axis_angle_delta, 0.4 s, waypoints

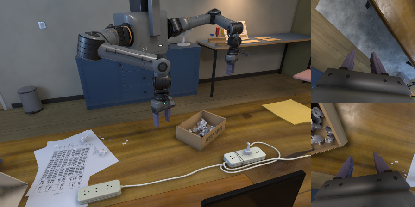R 433 -282 113, 0 0 -100, -6 -100 0, 60. L 399 433 178, 0 0 -100, 11 -99 0, 45. Base. Camera 1016 -847 624, -66 60 -45, 69 73 -4

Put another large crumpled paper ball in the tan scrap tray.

right position: -10.2 -10.2 -1.4; rotation: 0.00 0.09 -1.00 3.7
left position: 0.0 0.0 0.0; rotation: 0.99 -0.09 -0.07 0.1
base: 0.0 0.0 0.0
